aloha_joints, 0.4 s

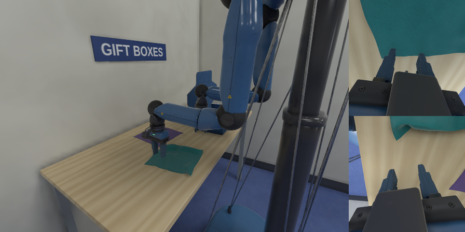R joints -36 -10 111 1 -101 -75, 319 -41 100, 0 2 -100, 94 35 1, 44. L joints 3 -5 100 0 -94 -98, 403 231 61, 0 0 -100, -100 9 0, 44. Torso joints 797. Base. Camera -65 743 471, 56 -77 -31, -82 -57 -4
[0.047, -0.094, 1.744, -0.002, -1.647, -1.712, 0.46, -0.621, -0.174, 1.944, 0.013, -1.755, -1.303, 0.47, 0.797, 0.000, 0.000, 0.000]

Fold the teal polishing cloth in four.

[-0.014, -0.227, 1.885, 0.003, -1.663, -1.354, 0.46, -0.666, -0.083, 1.842, -0.003, -1.753, -1.437, 0.47, 0.797, 0.000, 0.000, 0.000]
